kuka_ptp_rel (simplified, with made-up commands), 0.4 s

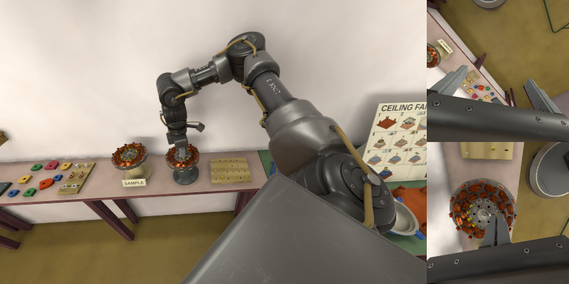R joints 107 38 -120 102 -68 9 90, 525 -307 189, 0 0 -100, -89 46 0, 2. L joints 139 10 -138 67 -82 56 130, 583 246 498, 0 0 -100, 0 100 0, 110. Torso joints 790. Base. Head -46 43. Camera 108 -60 692, 51 -53 -68, -72 -69 0

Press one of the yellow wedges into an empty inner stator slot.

R: PTP_REL {A1 -1.05, A2 0.06, A3 0.00, A4 -0.84, A5 0.66, A6 0.33, A7 -0.74}
R: GRIP(2.7)
